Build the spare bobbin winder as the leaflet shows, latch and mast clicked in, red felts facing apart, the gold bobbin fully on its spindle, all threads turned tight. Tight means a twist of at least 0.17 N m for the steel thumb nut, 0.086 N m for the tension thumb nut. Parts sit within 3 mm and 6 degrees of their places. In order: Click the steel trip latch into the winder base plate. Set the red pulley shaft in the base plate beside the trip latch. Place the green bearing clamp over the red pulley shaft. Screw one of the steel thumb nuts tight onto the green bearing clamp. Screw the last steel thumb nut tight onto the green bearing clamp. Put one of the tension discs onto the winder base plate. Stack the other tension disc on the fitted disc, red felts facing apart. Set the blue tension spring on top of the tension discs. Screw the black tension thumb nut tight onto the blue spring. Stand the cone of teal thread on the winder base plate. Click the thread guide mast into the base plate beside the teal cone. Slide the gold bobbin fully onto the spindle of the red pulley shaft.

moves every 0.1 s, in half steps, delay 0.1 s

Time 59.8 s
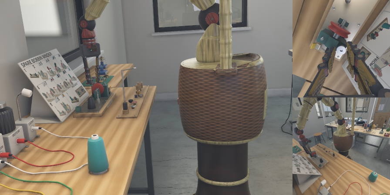C516 R427592662499600500410500456029e499449644

R502496501500606500500
R502496501499608502500
R502496501499608502500
R502496501499608502500
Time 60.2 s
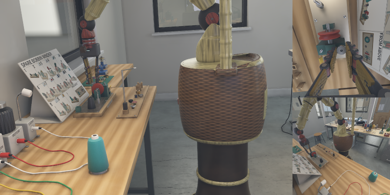C516 R427592662500600501404500528022e499449644

R502496501499608502500
R501496502499608502500
R501496502500610500500
R501496502500602500510
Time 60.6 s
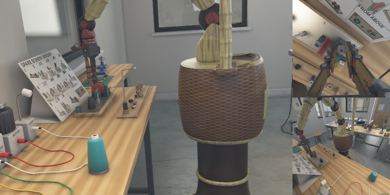C516 R427592662500600500455500589022e499449644

R501496502499564502507
R501496502499516502500
R501496502502458501500
R501496502502412501500
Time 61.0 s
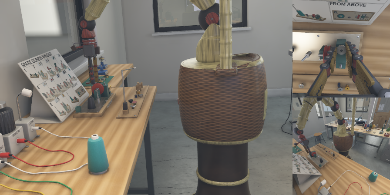C516 R427592662500600500502500600022e499449644

R504498501500392500500
R504498501501390498500
R504496501501390498500
R502496501500390500500
